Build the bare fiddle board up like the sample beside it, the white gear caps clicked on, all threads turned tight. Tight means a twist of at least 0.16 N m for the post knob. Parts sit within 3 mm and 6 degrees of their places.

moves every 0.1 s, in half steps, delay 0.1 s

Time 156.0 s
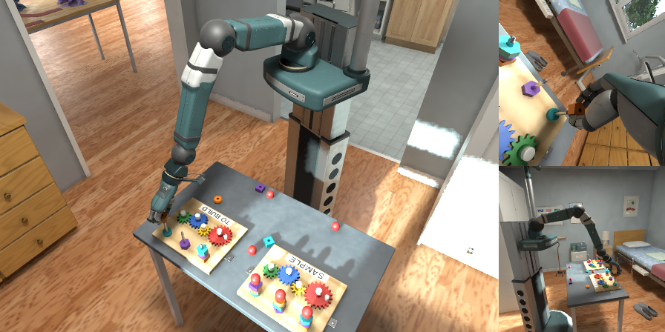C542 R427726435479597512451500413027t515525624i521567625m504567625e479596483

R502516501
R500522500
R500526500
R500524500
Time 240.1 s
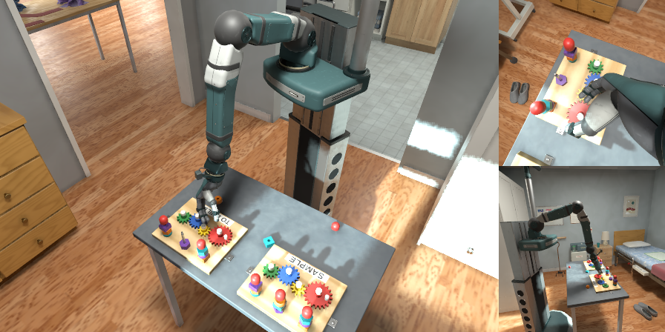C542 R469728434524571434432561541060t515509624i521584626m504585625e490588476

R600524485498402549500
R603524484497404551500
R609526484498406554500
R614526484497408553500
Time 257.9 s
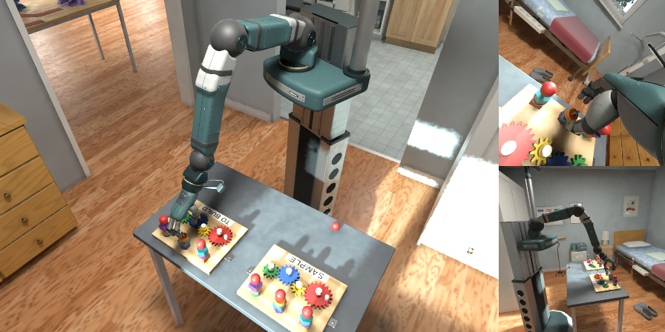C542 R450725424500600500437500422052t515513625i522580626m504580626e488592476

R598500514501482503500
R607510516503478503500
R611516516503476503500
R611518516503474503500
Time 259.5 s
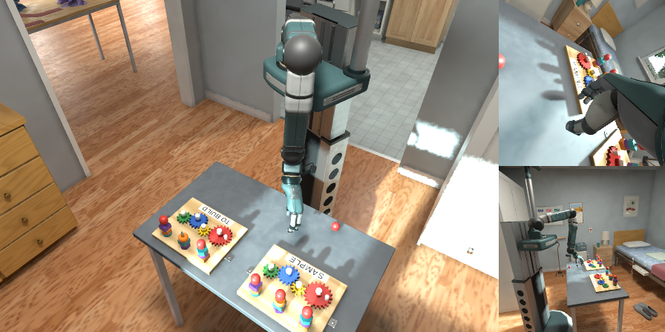C542 R537736439485599497515500401052t515513625i522580626m504580626e536596457

R614518519498462504500
R612518518498462504500
R609518519499464502500
R599516517499468502500
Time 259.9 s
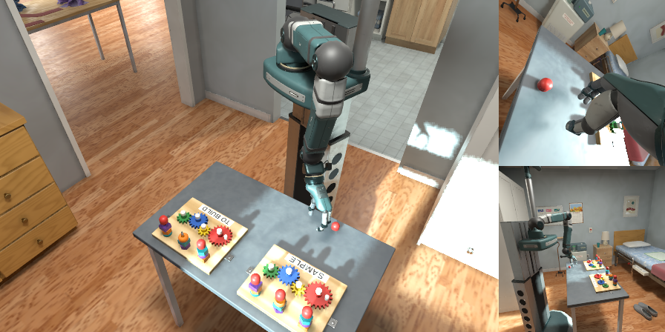C542 R560740443483598492542500409052t515513625i522580626m504580626e556601457

R574512515500478500500
R548506510500486500500
R524502504
hold
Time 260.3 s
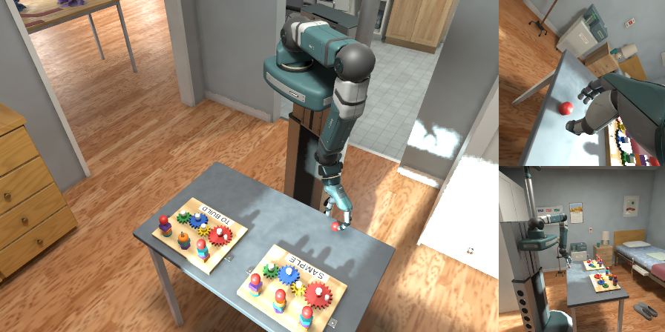C542 R575743446483598489557500418052t515513625i522580626m504580626e569603460

R504500502
R502500501500500500500
hold
hold
R499512502t500506500i500494500m501495500
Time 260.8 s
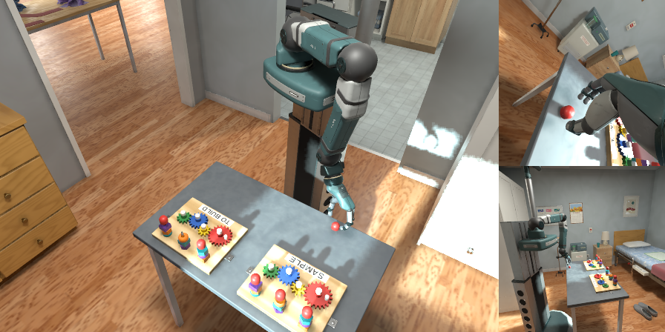C542 R576743446484598489558500419052t515513625i521580626m504580626e570603461

R499524502
R500530500m500495500
R501530498t500504500i500493500m500495500
R502522501t500504500i500493500m500495500
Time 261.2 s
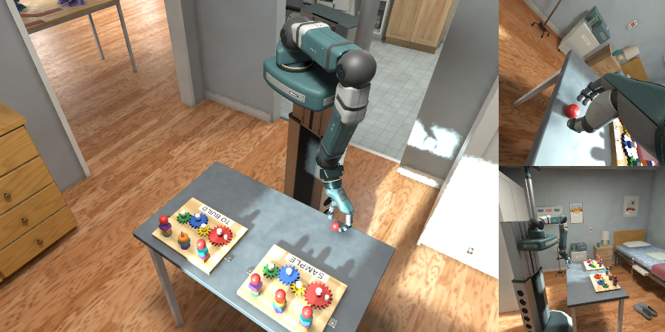C542 R576748446484598489558500419041t515519625i521575626m504575626e570607460

R502514501t500504500i500493500m500494500
R500506500t500504500i500493500m500494500
Rt500505500i500493500m500494500
Rt500505500i500493500m500494500
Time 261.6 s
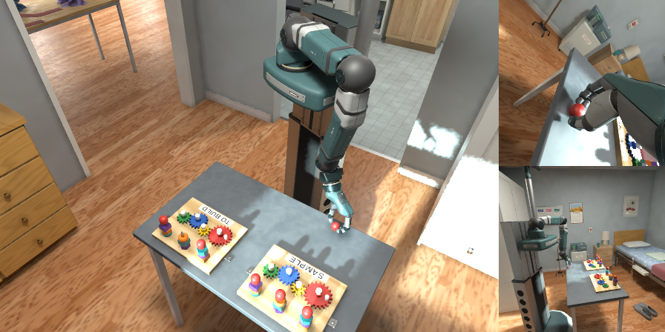C542 R576751446484598489558500419029t515523625i521566626m504568626e570611460

Rt500502500m500494500
Rt500500499i500498499m500494500
Rm500497500
Rt500508498i499494498m500500499
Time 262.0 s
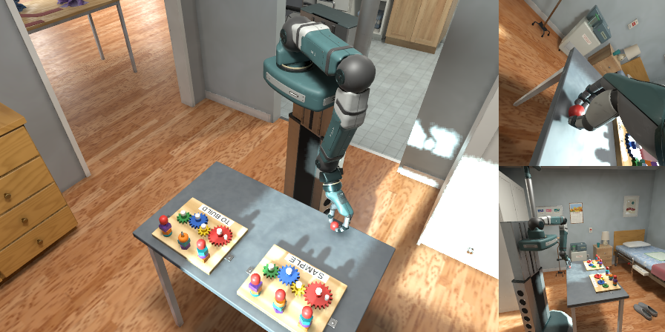C542 R576751446484598489558500419024t515523625i522562626m504562626e570611460

R499498502t501513498i499492498m500499498
R499486502
R496472500t501510498
R477464497500506500500m500497499
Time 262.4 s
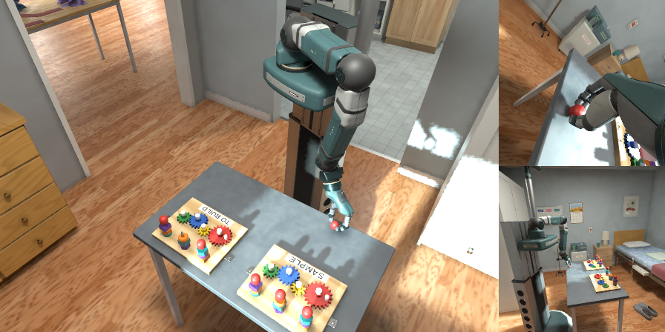C542 R576749446484598489558500419022t515525624i521562626m504563625e570610460

R456460492500512500500t501510498
R427466488500522500500
R402474484500528500500i500492498
R391480481500532500500t501511498i500491498
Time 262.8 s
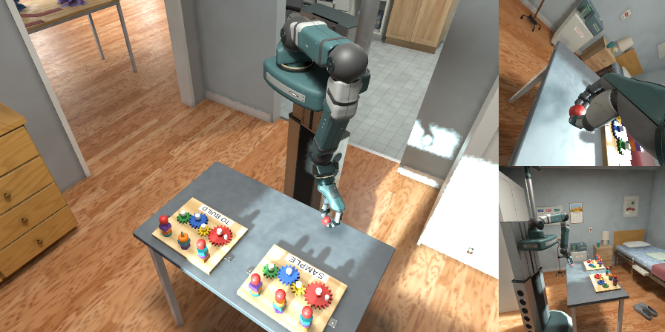C542 R565741444483598490548500412022t515525624i521562626m504563625e563603458

R384480480500532500500t501512498
R384480480499532502500t501513497i499491497m500496499
R384482482499532502500
R384482482500532500500
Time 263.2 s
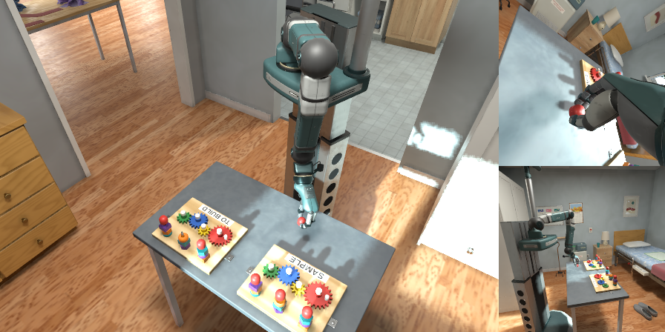C542 R542737440481598494527500404022t515525625i522561626m504563625e544598456

R384482482500532500500
R384482482500530500500
R384482482499528502500
R382482481499526502500
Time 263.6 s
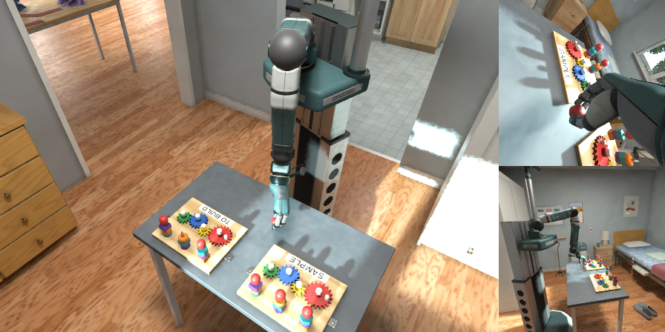C542 R519734436481598499504500400022t515525624i522561626m504563625e525594458

R384480482500526500500
R384480482500526500500
R384480482500524500500
R385482485502522501500
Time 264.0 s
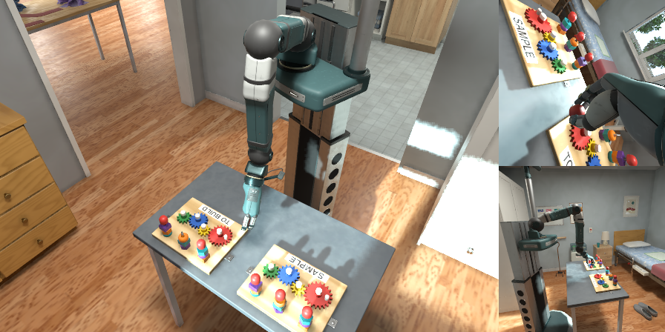C542 R495730431481598503485500401021t515525624i522561626m504563625e510590464

R385482485499520502500
R385482485499520502500
R385482483500518500500
R385480483500518500500
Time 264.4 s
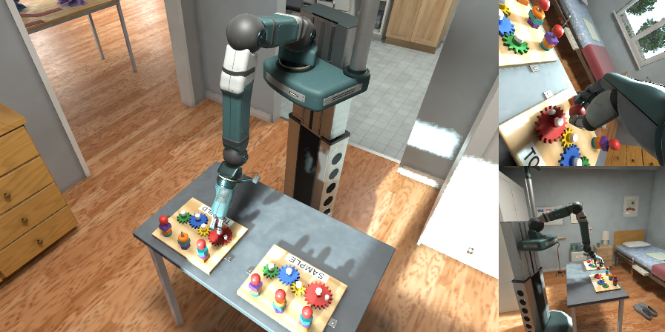C542 R472726428481598506471500404021t515525624i522561626m504563625e499588470

R387482484499516502500
R399488487499514502500
R415494489500512500500
R444506493
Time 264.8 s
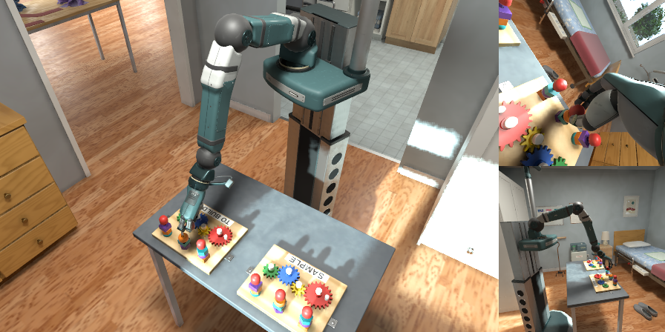C542 R450723424482598508460500408021t515525624i522561626m504563625e491590475

R470516498499504502500
R488514502
hold
hold
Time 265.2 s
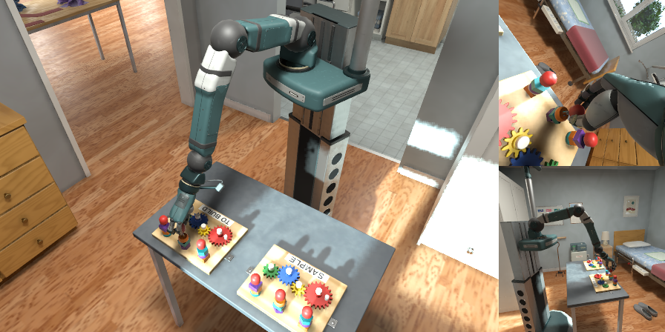C542 R444725423482598508458500409021t515525624i522561626m504563625e487594476

hold
R502504496
R502508496500498500500
R502514496
R503516499t503512497i499490497
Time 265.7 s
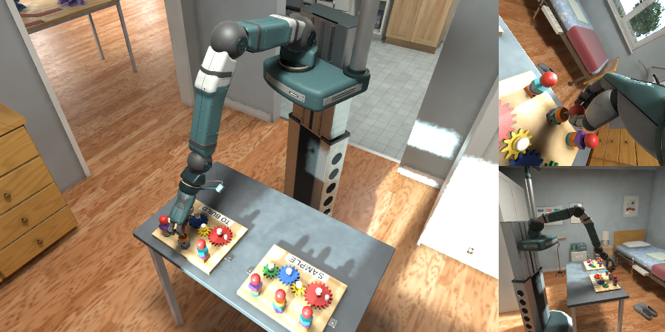C542 R444726423482598508458500409021t515525624i522561626m504563625e487595476

R502512501
hold
hold
hold
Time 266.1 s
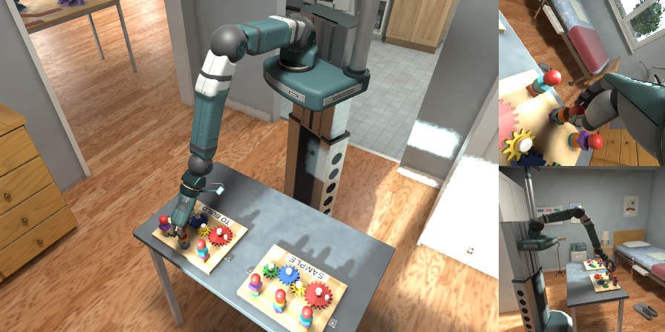C542 R445728422481598508459500409021t516525624i522561626m504562625e487597475

hold
Rt500512497
R499500502
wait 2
R499502502
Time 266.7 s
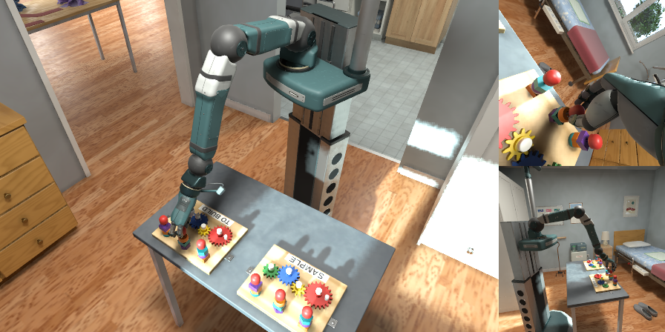C542 R445728422481598508458500409021t516525624i522561626m504563625e487597475

R497506501500504496500t500511498i499492498
R493504501498524480500t500510498
R490502502495548461500i499493498m501497499
R486504503495570447500t501509498
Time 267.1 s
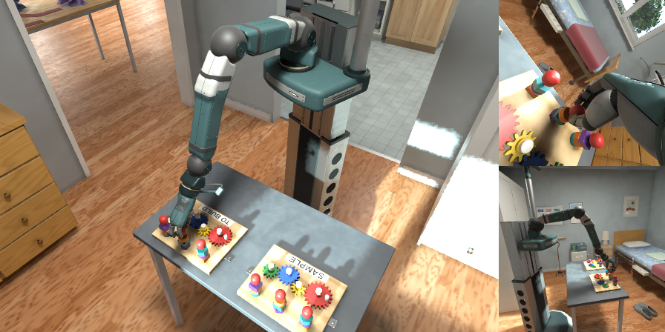C542 R444729422487599509453502412022t515525625i521561626m504562625e487597476

R485504504497584442500
R486502507501590444500
R488502508503594447500i499494498
R492504509507596453500
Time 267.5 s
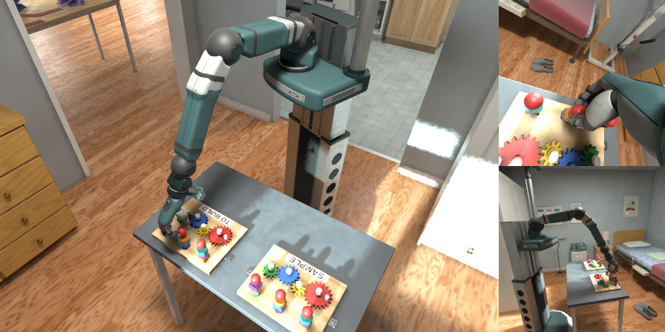C542 R443729422530596501417526450023t515524625i521561626m504564626e484600477

R493506510510598456500t500509498
R498508510516600459500
R502508510520602465500i500495499m500496499
R509506510515602476500
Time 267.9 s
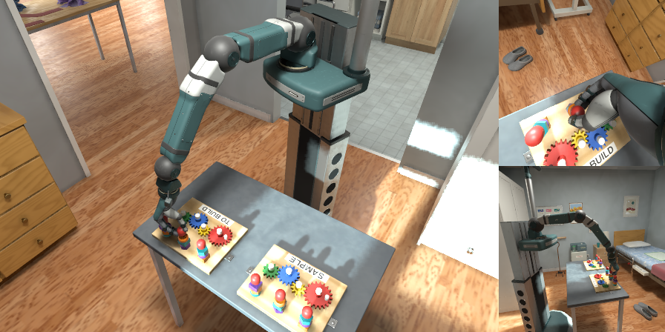C542 R442729423551583477418555515023t516524625i521560626m504564625e482606478

R513506510507604488500
R516506509502606496500
R517506505501608498500
R517506501501608498500
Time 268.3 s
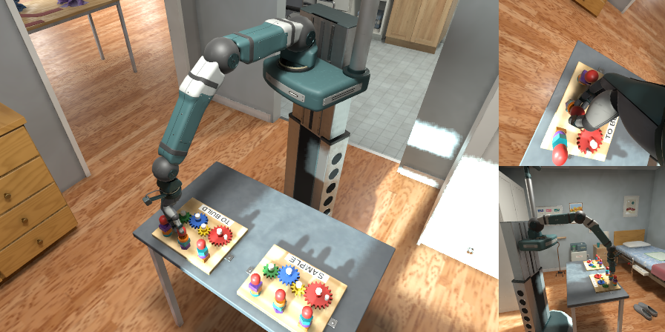C542 R442729425532580449458560568022t515524624i521559626m504564625e482605478

R519504497500606500500
R518504495500608500500
R515506491500600500500
R508506491500564500500
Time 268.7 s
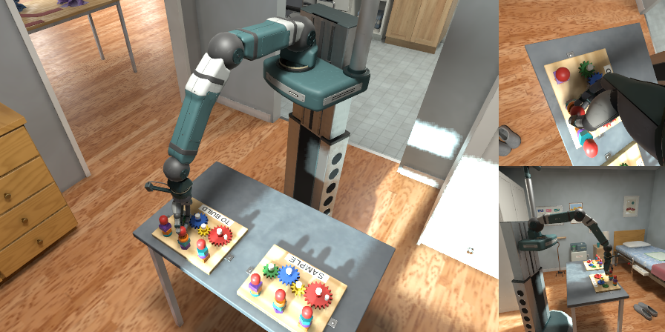C542 R443729426487580442518560578022t515525624i521559626m504564625e485602476

R504504491500524500500
hold
hold
R500506491t500507499i500498499m500497499
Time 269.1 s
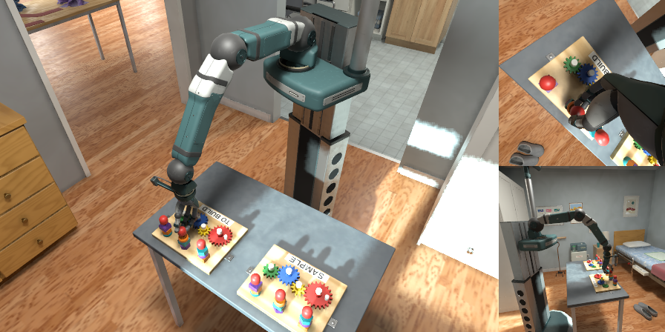C542 R444729426471581448540559570022t515524624i521559626m504564625e487602474

R497506492497490501500t500502500i500499500m500499500
R495506491497468501500t500499500i500501500m500501500
R492506492497444501500t500497500i500503500m500503500
R488504493499414502500t499495500i500505500m500505500
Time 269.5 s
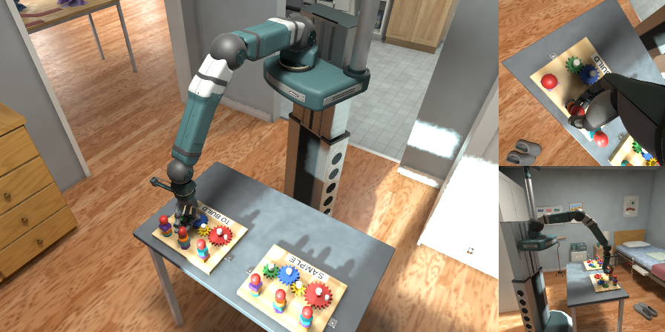C542 R444729426475580446533560573024t516523625i522561626m504565625e486602475

R486502492500390500500t499494500i499512499m500507500
R486500492500380500500t499498500i499511499m500505500
R488500493497378501500t500502500i499509499
R491500490497376501500t500504500i500501500
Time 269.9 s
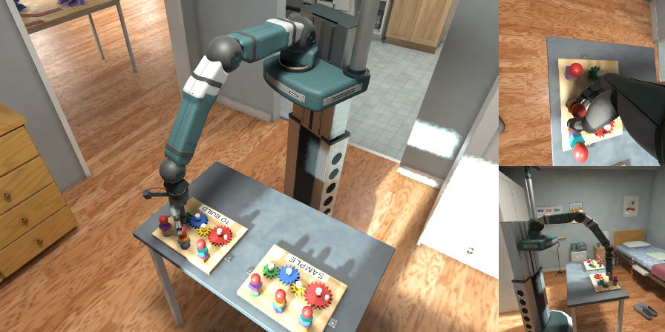C542 R443730424518580443478560577038t515518625i521572625m504572626e483605477

R492500488499378502500i500497500
R495500487500378500500
R497500486500378500500
R497500486500378500500
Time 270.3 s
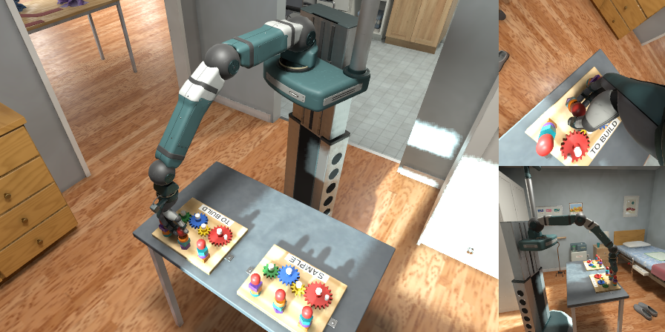C542 R443730423555580477427560531035t515522625i521572625m504571625e482611478

R504500486499378502500
R509500489499378502500
R511500490500378500500
R512500492500378500500
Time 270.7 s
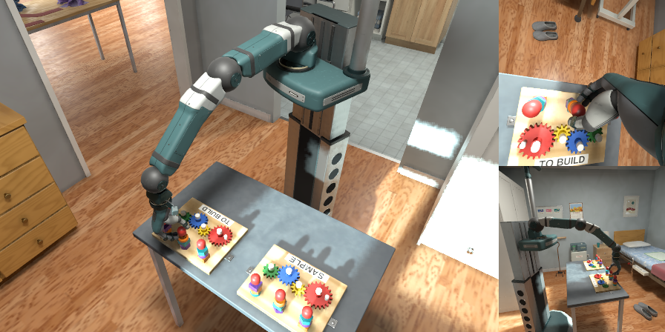C542 R443730422553580528429560463035t515522625i521572625m504572625e483620476

R513500495500378500500
R513500499500380500500
R514500502500378500500
R514500504500378500500
